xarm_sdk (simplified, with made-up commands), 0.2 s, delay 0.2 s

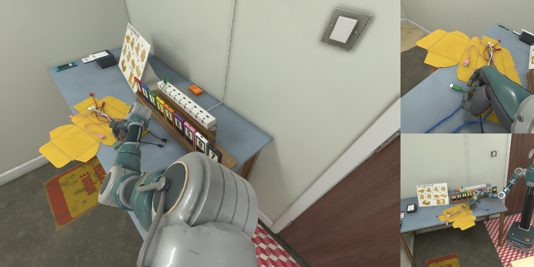R 472 -586 814, 18 29 -94, 84 -54 0, 8, tips 17 31 106, 18 63 108, 7 44 74, -10 40 66, -21 39 59. Base. Head -85 48. Camera 60 -84 1471, 6 -67 -74, -100 -9 0
arm.set_servo_cartesian([471.9, -585.8, 813.8, -180.0, -19.9, 57.0])
arm.set_gripper_position(68)
arm.move_thumb(17.2, 30.8, 106.4)
arm.move_index(17.7, 63.4, 107.8)
arm.move_middle(6.7, 43.6, 73.7)
arm.move_ring(-10.0, 39.9, 65.8)
arm.move_little(-21.5, 38.8, 59.3)
base.move(0.0, 0.0, 0.0)
head.move(-84.9, 47.8)

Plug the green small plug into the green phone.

arm.set_servo_cartesian([477.0, -578.4, 792.7, -180.0, -19.9, 57.0])
arm.set_gripper_position(69)
arm.move_thumb(17.2, 30.5, 106.3)
arm.move_index(17.6, 63.5, 107.4)
arm.move_middle(6.6, 43.7, 73.9)
arm.move_ring(-10.0, 40.1, 65.6)
arm.move_little(-20.9, 39.0, 59.1)
base.move(0.2, 0.0, 0.0)
